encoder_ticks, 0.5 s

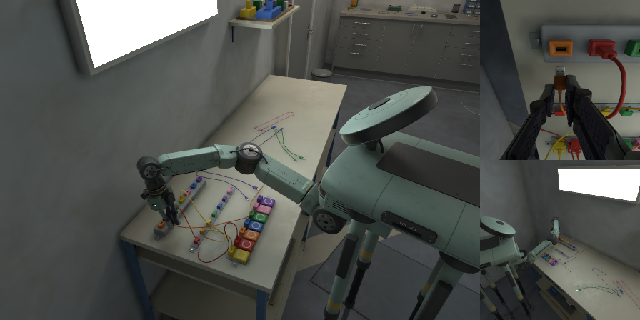R joints -4 109 -93 62 -62 105 50, 687 352 929, -21 -7 -97, 31 -95 0, 15. Torso joints 586. Base. Camera -64 833 1810, 53 -62 -57, -76 -65 -1
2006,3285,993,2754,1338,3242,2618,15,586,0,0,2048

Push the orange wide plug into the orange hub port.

2006,3285,993,2754,1338,3242,2618,13,586,0,0,2048
